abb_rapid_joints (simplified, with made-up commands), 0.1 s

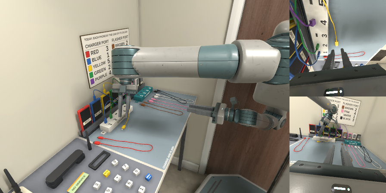R joints -4 5 -78 123 -73 -67 -123, 372 133 113, 96 27 -10, 28 -96 1, 26. L joints 89 41 -109 83 -94 95 -12, 613 399 80, -25 35 -91, -82 -58 0, 27. Torso joints 727. Base. Camera 7 814 569, 64 -61 -46, -69 -72 -1
T_ROB_R: MoveAbsJ [-3.7,4.9,-77.7,123.0,-73.2,-66.8,-123.3], v10, fine, tool0;
T_ROB_R: g_MoveTo 25.6;
T_ROB_L: MoveAbsJ [89.2,40.9,-108.8,83.0,-93.7,95.2,-12.2], v10, fine, tool0;
T_ROB_L: g_MoveTo 26.7;
Set_torso [727.1];
Set_base [0.0,0.0,0.0];

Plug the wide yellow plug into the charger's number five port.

T_ROB_L: MoveAbsJ [88.9,40.7,-108.9,82.8,-94.0,94.9,-12.2], v40, fine, tool0;
Set_base [0.0,-0.1,0.0];
